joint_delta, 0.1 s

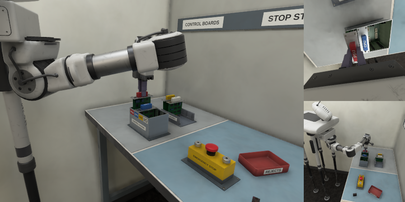R joints 23 103 -84 114 104 -90 73, 602 257 165, 0 0 -100, 31 -95 0, 15. Torso joints 665. Base. Camera 383 -584 399, 29 91 -30, 96 -29 3

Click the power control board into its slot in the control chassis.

R499492475508483521503485
